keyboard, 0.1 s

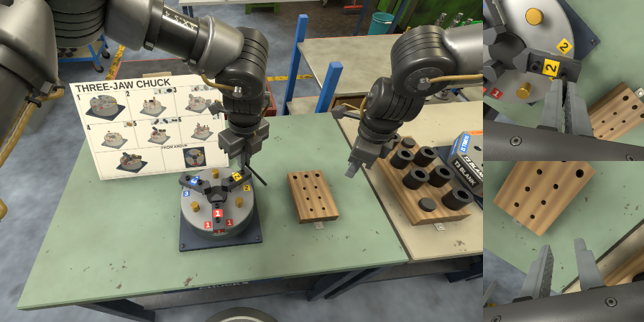R 278 476 355, 0 100 0, 50 0 87, 26. L 5 476 373, 0 100 0, 79 0 61, 5. Base. Camera 647, 0 78 62, 100 0 0

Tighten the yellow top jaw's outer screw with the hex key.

L> a1 w1 k2 q3 l2 x5
